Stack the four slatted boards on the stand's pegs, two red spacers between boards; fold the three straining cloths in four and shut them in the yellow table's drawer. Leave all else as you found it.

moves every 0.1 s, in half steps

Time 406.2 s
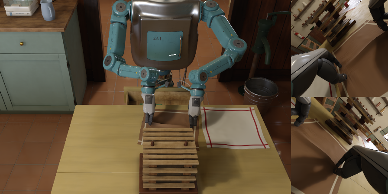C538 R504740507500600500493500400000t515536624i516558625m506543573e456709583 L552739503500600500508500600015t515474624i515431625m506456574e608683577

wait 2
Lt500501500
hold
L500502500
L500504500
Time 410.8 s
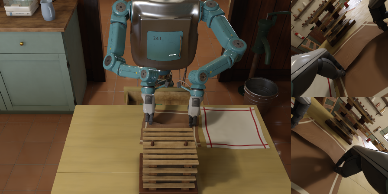C538 R504740507500600500493500400000t516540623i518554624m506545563e457709584 L552740503500600500508500600000t515462625i517448626m506456564e608683577

Lm500499498
hold
R500504500 L502504501
R500500500 L502500501500498500500
R500494500 L503494499
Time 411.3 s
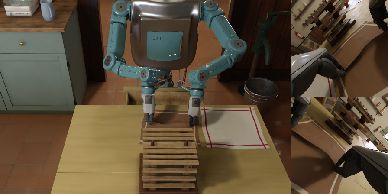C538 R504740507500600500493500400000t516540623i518554624m506545563e457709583 L552739504500600500507500600000t515462625i516448626m506455563e608683577

R500486500 L501486498
R501480498 L500480500
R501478498 L500478500
R500480500 L501480498
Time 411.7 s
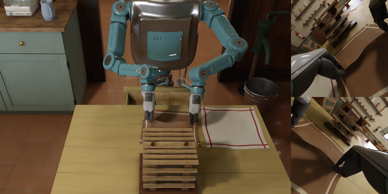C538 R504736507500600500493500400000t516540623i518554624m506545563e457707582 L552735503500600500507500600000t515462625i516448626m506455563e609682577

R500480500 L501482498
R500482500 L500486500
R500488500 L500488500
R500494500
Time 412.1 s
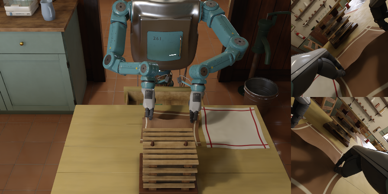C538 R504732507500600500493500400000t516540623i518554624m506545563e457706582 L552732503500600500507500600000t515462625i516448626m506455563e609680577

L500498500
hold
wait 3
R499494497 L500494500
R500486496500498500500 L500486500502498501500
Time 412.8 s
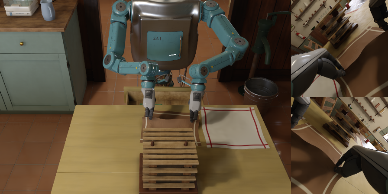C538 R504731507500600500493500400000t516540623i518554624m506545563e457706581 L552731503500600500507500600000t515462625i516448626m506455563e609680576

R498478495500496500500 L499476497
R496472494500496500500 L497472497500496500500
R497470492 L496472498
R497470492500498500500 L496470498500498500500
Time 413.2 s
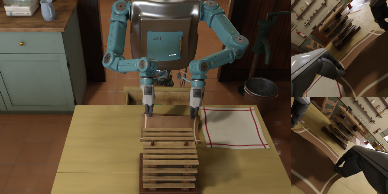C538 R504725505500600500495500400000t516540623i518554624m506545563e457703579 L552725503500600500504500600000t515462625i516448626m506455563e609678576

R497470492500496500500 L496468498500498500500
R497470492500496500500 L496470498501496498500
R497468492 L496470498
R497470492500496500500 L499470497500498500500e498478495
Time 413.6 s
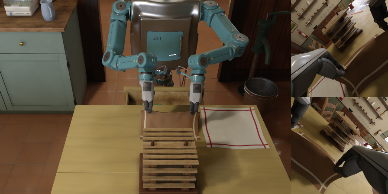C538 R503719504500600500497500400000t516540623i518554624m506545563e457699577 L551719502500600500502500600000t515462625i516448626m506455563e608674575

R499470493 L499470497500498500500
R497468492500498500500 L499468497500496500500
R497468492500498500500 L496470498
R496470494500496500500 L497470497500498500500
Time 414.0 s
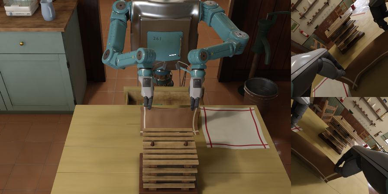C538 R502712502500600500500500400000t516540623i518554624m506545563e457696575 L551712502500600500500500600000t515462625i516448626m506455563e607670574

R498472495 L499470497500498500500
R499472493 L499472497500498500500
R500478496500498500500e495478491 L498478499500498500500
R499484497e488480493 L498486499500498500500
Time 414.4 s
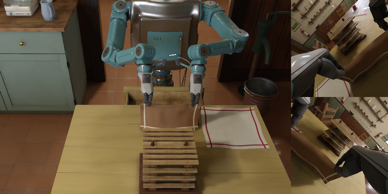C538 R502706501500600500502500400000t516540623i518554624m506545563e457691573 L550706502500600500499500600000t515462625i516448626m506455563e606668573

R497494497 L498492499
R499498497
hold
hold
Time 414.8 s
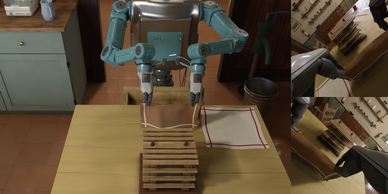C538 R502706501500600500502500400000t516540623i518554624m506545563e456690573 L550706501500600500498500600000t515462625i516448626m506455563e606667573

hold
hold
hold
hold
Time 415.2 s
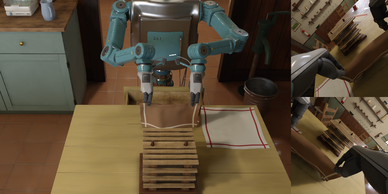C538 R502706501500600500502500400000t516540623i518554624m506545563e456690573 L550706501500600500498500600000t515462625i516448626m506455563e606667573

hold
hold
hold
R499508502 L499508502
R498516504 L500516504
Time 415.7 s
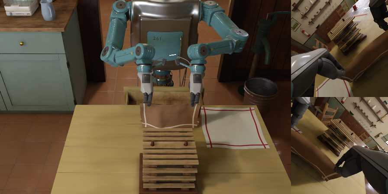C538 R502707501500600500502500400000t516540623i518554624m506545563e456691573 L550706502500600500498500600000t515462625i516448626m506455563e606667573

R499524508 L501524509
R501528513497500501500 L499528513498500499500
R500528522492500499500 L498528521494500500500
R499524528487500499500 L499524528488500502500
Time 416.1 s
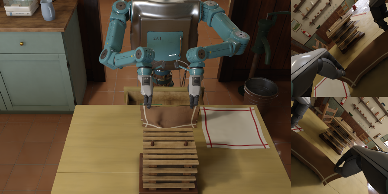C538 R501713504500600496502496400000t516540623i518554624m506545563e454696576 L550713505500600497498503600000t515462625i516448626m506455563e608671574

R499522530487500499500 L500522530487500501500
R500520530489500500500 L500520530487500499500e525510513
R500520530489500500500 L499520530489500500500
R500520530487500499500 L499520530489500500500
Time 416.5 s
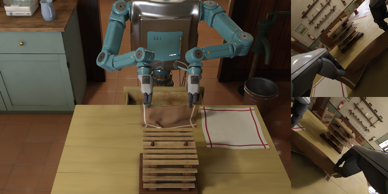C538 R502717511501599486502486401000t516540623i518554624m506545563e449703581 L550717511500599487498513599000t515462625i517448626m506455563e614674577

R499522530487500499500 L500522530487500499500
R499522528488500502500 L499522530487500499500
R499524528487500501500 L499524528487500499500
R499524528487500499500 L499524528487500499500
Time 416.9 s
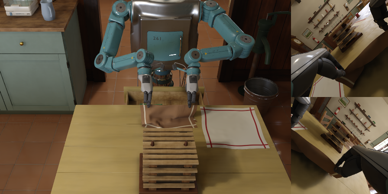C538 R501722517500597477502477403000t516540623i518554624m506545563e444710587 L550722517501597477498523597000t515462625i517448626m506455563e617679580

R499526528487500499500 L499526528487500499500
R500524526485500500500 L499524528487500501500
R499526528485500500500 L501526529485500500500
R499526528487500501500 L499526528486500498500
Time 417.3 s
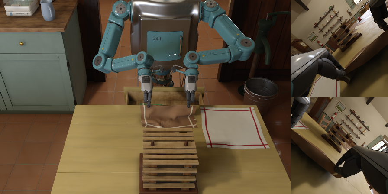C538 R501727522501594466502466406000t516540623i518554624m506545563e441716594 L550727523501594467498533594000t515462625i517448626m506455563e620684583

R497526527487500501500e480518528 L500526526486500498500e504520510
R500526526485500500500e481516531 L500526526485500500500e504520510
R499526528483500499500e483520536 L499526528483500499500
R499524528483500499500e485520537 L499524530483500499500
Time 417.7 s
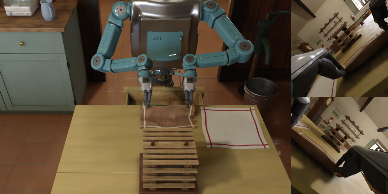C538 R501732527501590457502457410000t516540623i518554624m506545563e437720602 L550732528501590457499543590000t515462625i517448626m506455563e621689585

R499524530481500499500e487518538 L500522530481500499500
R500522530480500501500 L500520530480500501500
R500520532478500500500 L500520532478500500500
R500518532478500500500 L498518532478500500500
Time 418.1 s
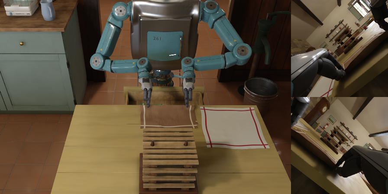C538 R501737534501581442501442419000t516540623i518554624m506545563e434724610 L550736535501582443499557582000t515462625i517448626m506455563e621696589

R500512526483500499500 L498512525483500499500
R500508515487500499500 L499508517487500499500
R501504507
R499502502
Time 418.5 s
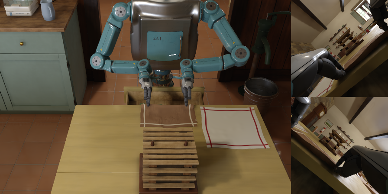C538 R501738537501577436501436423000t516540623i518554624m506545563e432726615 L549738538501577436499564577000t515462625i517448626m506455563e620700591

L500500500
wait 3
R499500502497500501500 L499500502498500499500
R500500504496500500500 L500502504496500500500
R500502506496500500500 L501502507496500500500
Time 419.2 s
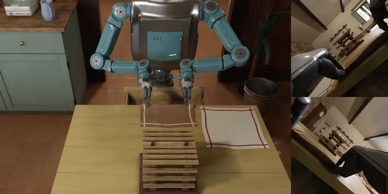C538 R501738537501576435502435424000t516540623i518554624m506545563e432726616 L549738538501577436499564577000t515462625i517448626m506455563e620700591

R501504509496500500500 L501502507496500500500
R501504509494500500500 L499502508494500500500
R501502509494500500500 L499502508494500500500e494502498
R499502508494500500500 L501504509494500500500
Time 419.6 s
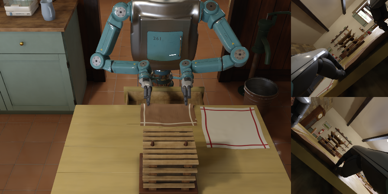C538 R501738539501573432501432427000t516540623i518554624m506545563e432727618 L549738540501574432499568574000t515462625i517449626m506455563e620701592

R500502506496500500500 L500502506494500500500
R500502506496500500500 L500502506
L500502504497500501500
hold
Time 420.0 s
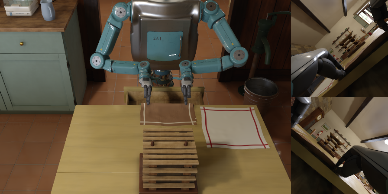C538 R501739540501571429501429429000t516540623i518554624m506545563e432727619 L549738541501571430499570571000t515462625i517449626m506455563e620702592

R500500500
hold
hold
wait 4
R500492496504500500500 L502492496504500500500
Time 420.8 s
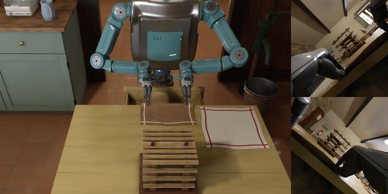C538 R501739540501571430501430429000t516540623i518554624m506545563e432727619 L550738541501571430499570571000t515462625i517449626m506455563e620702592

R499484491511500500500 L501484492511500500500
R501474487517500501500 L501474487518498499500
R502468486522500500500e506486464 L500468485522498500500
R499462487522500500500e509484458 L500464485523500501500
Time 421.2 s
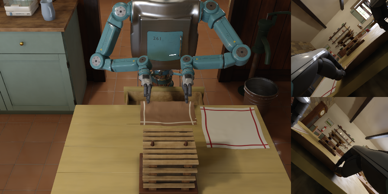C538 R501733538501580440501440420000t516540623i518554624m506545563e433725614 L550733539501580440498560580000t515462625i517448626m506455563e621698590

R500462489523500501500e512486460 L501464487523502501500
R501464492523500501500e516488461 L501462492523500501500
R500462494522500500500e518486462 L500462496522500500500
R499462497522500500500e521484461 L501464498522500500500
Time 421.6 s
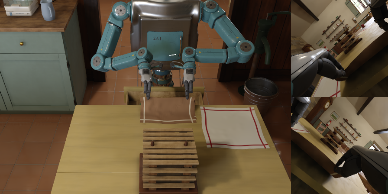C538 R501725537501589454502454411000t516540623i518554624m506545563e436722606 L550725538501589455499545589000t515462625i517448626m506455563e622691587

R501462498523500501500 L501462498522500500500
R501464498523500501500 L502462496522500500500
R501464498522500500500 L499464497522500500500
R501464498520502499500 L499464497522500500500e495464485
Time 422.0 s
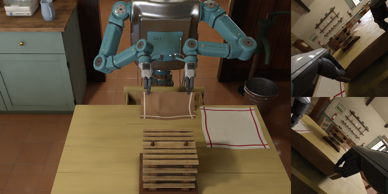C538 R501719537501595468502468405000t516540623i518554624m506545563e441718597 L550718538500595468498532595000t515462625i517448626m506455563e622685584

R498462499520502499500 L501464498522500500500
R500462500522500500500 L500462500522500500500
R501464503521500502500 L499464502520500499500
R500466504519500501500e517468464 L498466504517500501500
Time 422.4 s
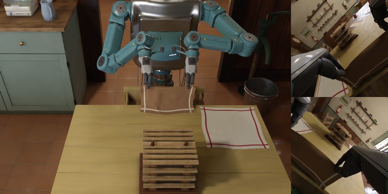C538 R501710538500599484502484401000t516540623i518554624m506545563e447713589 L550710539500599485498515599000t515462625i517448626m506455563e621678582

R500468504515500500500e486442455 L500468506517500501500
R498474504513500501500e469436459 L500474504513500499500
R497484503509500499500e477452473 L501482503509500499500
R499492502e488476488
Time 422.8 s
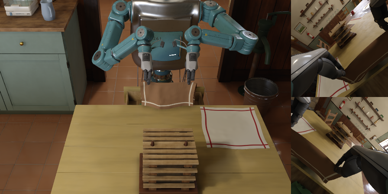C538 R501705539500600492502492400000t516540623i518554624m506545563e443702582 L550705540500600494499506600000t515462625i517448626m506455563e620674580

R500498500503500499500 L500498500
hold
hold
hold
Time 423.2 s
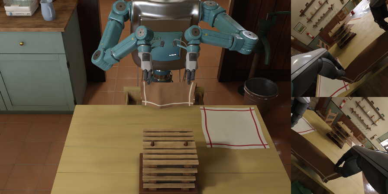C538 R501705539500600493502493400000t516540623i518554624m506545563e443701581 L550705540500600494499506600000t515462625i517448626m506455563e620674580

hold
hold
hold
hold
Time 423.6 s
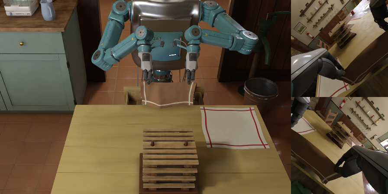C538 R501705539500600493502493400000t516540623i518554624m506545563e443701581 L550705540500600493499507600000t515462625i517448626m506455563e620674580

hold
hold
hold
hold
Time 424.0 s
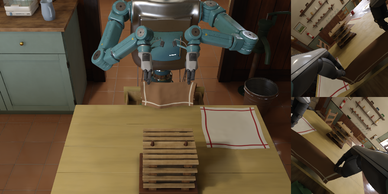C538 R501705539500600493502493400000t516540623i518554624m506545563e443701581 L550705540500600493499507600000t515462625i517448626m506455563e620674580

hold
hold
hold
R502506496502500501500 L500506496502500501500
R501512492504500502500e492492499 L499514491504500502500
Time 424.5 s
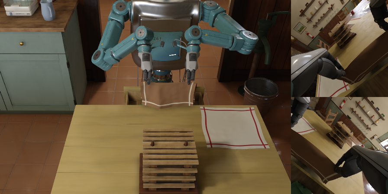C538 R501706539500600493502493400000t516540623i518554624m506545563e443701581 L550705540500600494499506600000t515462625i517448626m506455563e620674580

R501520487506500500500e484486498 L501522487506500500500
R500526485507500499500e487492499 L502526486507500499500
R499528482507500499500 L501530483509500499500
R499528480508500501500 L499528480508500501500
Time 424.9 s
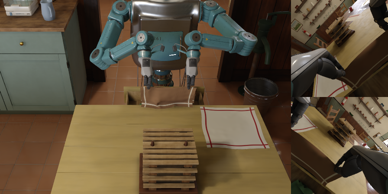C538 R501710537500600498502498400000t516540623i518554624m506545563e441700581 L550710537500600499499501600000t515462625i517448626m506455563e619676580

R501524477508500501500 L501522477506500500500
R501518472507500499500 L502520475506500500500
R500516470507500499500 L501518472508500501500
R500518470509500499500 L500518470509500499500
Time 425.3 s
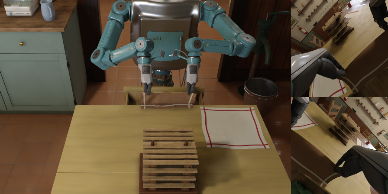C538 R501715530500600505502505400000t516540623i518554624m506545563e442700581 L550715531500600506498494600000t515462625i517448626m506455563e618678580

R501520472509500499500 L500520470509500499500
R500520474506500500500 L501522472508500501500
R500522474506500500500 L502522475508500501500
R502524475508500501500 L501522477506500500500
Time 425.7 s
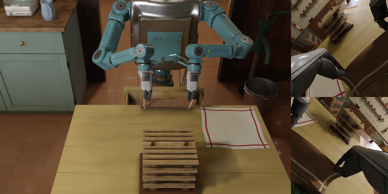C538 R501720525500599511502511401000t516540623i518554624m506545563e444699580 L550720525500599513499487599000t515462625i516448626m506455563e614679578

R502524475509500499500 L501524477506500500500
R501522477507500499500 L502524475508500501500e483498493
R499522476506500500500 L500524474509500499500
R500524474508500501500 L500522474509500499500
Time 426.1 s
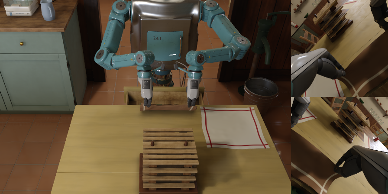C538 R501724520500599517502517401000t516540623i518554624m506545563e448698578 L550724521500598518498482598000t515462625i516448626m506455563e610679577

R500524474509500499500 L499524476508500501500
R502524475509500499500 L502524475508500501500
R499524476511500500500 L501524477509500499500
R500524474511500500500 L501524477511500500500
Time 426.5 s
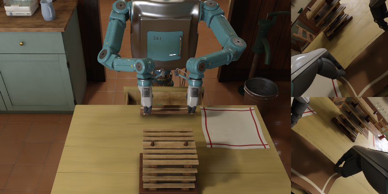C538 R501730515499597525502525403000t516540623i518554624m506545563e452697577 L550730516499597525499475597000t515462625i516448626m506455563e605680575

R500522474509500499500 L500524474511500500500
R502522475509500499500 L500522474511500500500
R501520472511500500500 L501520472511500500500
R501520470511500500500 L501520470511500500500
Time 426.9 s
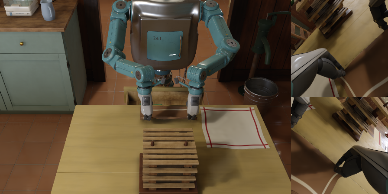C538 R502735510500595533502533405000t516540623i518554624m506545563e459693574 L550735511499594534499466594000t515462625i516448626m506455563e596680573

R500516470511500500500 L500518470511500500500
R501514472511500500500 L499514471509500499500
R500510478508500501500 L500510478506500500500
R500508485 L502508486504500500500
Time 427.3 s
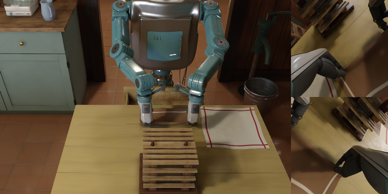C538 R502738504499591541502541409000t516540623i518554624m506545563e470684571 L550738505499591541499459591000t515462625i516448626m506455563e583678571

L501504492
R499502497500502500500
hold
hold
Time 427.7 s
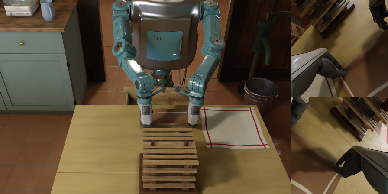C538 R502739502500591542501542409000t516540623i518554624m506545563e472682571 L550739503499590543499457590000t515462625i516448626m506455563e579677571

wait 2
Rt501514495i501487495
Rt501513495 Lt502483494i503516494m500500502
R500498500t501509497i500491497m500499503 L500498500t501495497i500502498m500501506
Rt500500499i499500499m500498507 Lt501498499i500499500m500503509
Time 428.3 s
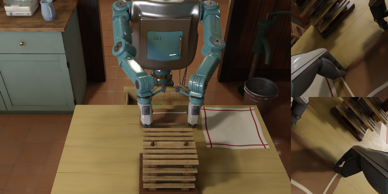C538 R502739502499591542501542409000t515540623i517554624m506545564e472682571 L550739503499591543499457590000t515464625i517449625m506456567e579677571

R501496498t499492501i498507501m500499506 L501496498502500501500t500503499i498491500m500501508
Rt500494501i498506501m500500508 L501496498t500496499i499495500m500500506
R501496498t500489501i498510501 L500494500t500502499i498489499m500499503
R500496500t500496500i499504500m500499504 L500494500t500501500i499497500
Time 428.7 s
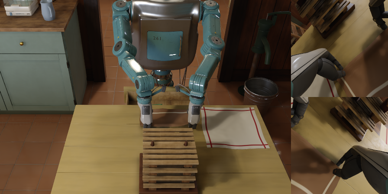C538 R502738502499591542501542409007t515531624i515562625m506544573e472682570 L550737503499590543499457590000t515463624i516441625m506457574e578676571

R500494500t500493500i500506500m500500502 L501494498t500507500i499493500
R498494499t500498500i500502500 L498494499t500504500i500498500
R499492497t500495500i500505500 L500492500t500509500i500493500
R501490498 L501490498t500508500i500493500
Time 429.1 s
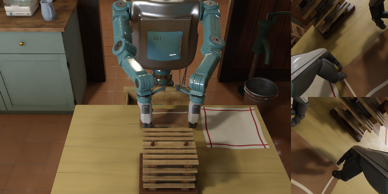C538 R501736502499591542501542409013t515527624i515567625m506544574e472681570 L551736503499590543499457590010t515471624i516436625m506457574e578676571

R502488501498498499500 L500490500498502499500t500506500
R503486503496496498500 L497488501496504498500
R501486509492490499500 L499484502493510501500
R503480514487482499500 L497480503488516502500
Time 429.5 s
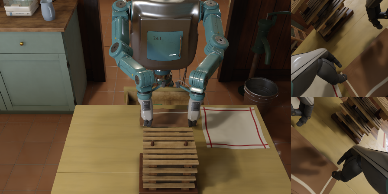C538 R502734502498592539505539408016t515525624i515568625m506544574e468684571 L550733503501591540503460591016t515475624i515432625m506457574e583676571

R502478520484476498500 L495478507484524502500
R505478526481472494500 L494478510483528504500
R505482526481470494500 L492482510483530504500
R505484524482468497500 L492484510483532504500e545502506
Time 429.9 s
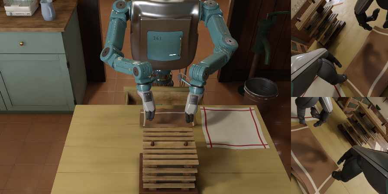C538 R503729507494597522528523407016t515525624i515568625m506544574e456692574 L549729504507596526525473593016t515475624i515431625m506457574e594678572

R506488522484468498500e458516513 L492488508485530505500
R506492522486470497500 L493492506488528504500
R509494521489472495500 L491494505491528505500
R509496519489472495500 L490496504491528505500
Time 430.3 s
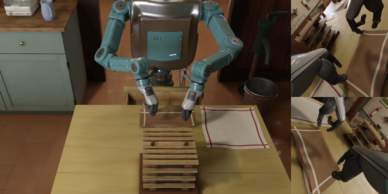C538 R504727512493599510549512413016t515525624i515568625m506544574e448696577 L547727505508598515545483587016t515475624i515431625m506457574e601679574

R512498518488472497500 L490498504491528507500
R514498519488472497500 L487498505492528508500
R516498519489470495500 L487498505493528506500
R516498519489470495500 L487498505493530506500
